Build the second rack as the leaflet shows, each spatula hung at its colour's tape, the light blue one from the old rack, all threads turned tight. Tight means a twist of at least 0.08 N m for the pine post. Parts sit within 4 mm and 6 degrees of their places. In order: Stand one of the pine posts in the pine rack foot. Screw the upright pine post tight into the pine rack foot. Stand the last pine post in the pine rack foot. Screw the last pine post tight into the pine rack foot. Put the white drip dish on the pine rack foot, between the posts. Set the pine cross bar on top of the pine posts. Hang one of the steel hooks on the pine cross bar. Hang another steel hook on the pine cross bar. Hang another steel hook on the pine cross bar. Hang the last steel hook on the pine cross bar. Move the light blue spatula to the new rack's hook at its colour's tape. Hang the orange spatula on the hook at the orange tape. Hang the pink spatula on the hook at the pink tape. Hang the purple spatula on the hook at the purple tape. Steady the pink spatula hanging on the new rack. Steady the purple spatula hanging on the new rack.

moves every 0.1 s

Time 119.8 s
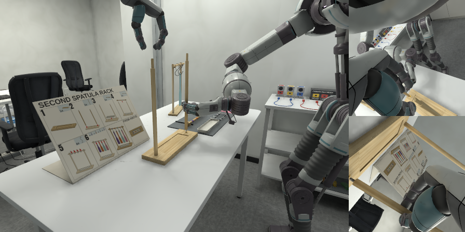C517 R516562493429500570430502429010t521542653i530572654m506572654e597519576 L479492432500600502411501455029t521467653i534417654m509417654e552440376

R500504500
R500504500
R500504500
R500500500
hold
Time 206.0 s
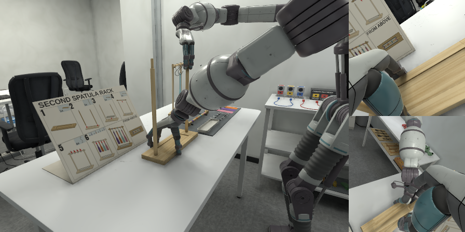C517 R515513497499600500508500400031t522534653i533586654m509585654e588444602 L489599450498600501587502451107t520507653i530377656m506380654e569484358

R498501498500452499500t500499500i500497501m500497500e474522459
R498500498500449499500 Lt501482503i499505501
R498499497501447500500i500498500m500499500e472504444
R499502497501446500500
R498500497502449500500e478496445 L501506499
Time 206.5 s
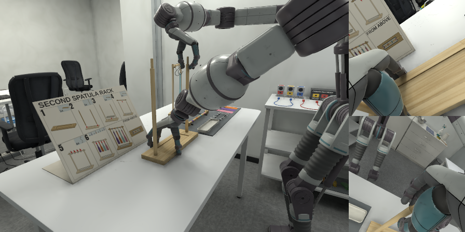C517 R515513496499600498587500450029t522533653i533583655m509583654e575451578 L489599450498600501587502451108t520507653i530377656m506381654e569483358

R499500498502457499500
R499500498502469499500e490493468
R499500499502485500500 L501505499
hold
Lt502481503m499507501
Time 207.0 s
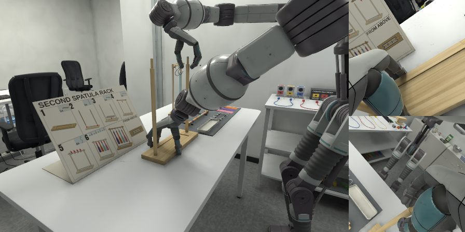C517 R515513496500600500599500484029t522533653i533583655m509583654e570449565 L489599450498600501587502451108t520507653i530377656m506380654e569483358

hold
Rt500502500i500497500m500498500
Rt500504500i500495500m500495500 L501505499
Rt500504500i500495500
R499501500t500504500i500495500m500495500
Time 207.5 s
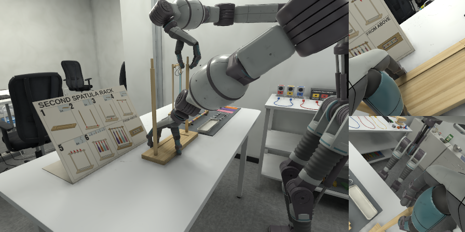C517 R515513496500600500599500484021t522537653i534578655m509578654e570449565 L489599450498600501587502451108t520507653i530377656m506380655e569483357

R499501500500501500500t500504500i500495500m500495500
Rt499504500i500495500m500495500
Rt499504500i500495500m499500500 Lt503481503
R499501500500501500500t500504500i500496500m500501500
Rt500504500i500497500
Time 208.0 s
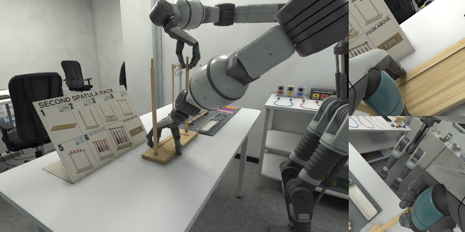C517 R515513496499600500598501483010t521543653i534571655m509576655e570449565 L489599450498600501587502451108t522507653i530377656m506380655e569483357

Rt500502500i500499500
R499501500500506499500t501507497i499496498m500495498
R499501500500518499500t502516494i498492497m499491496
R500501501500531500500t502522492i498490496m499489495e509503528
R500500502500542500500t502521492m499489496
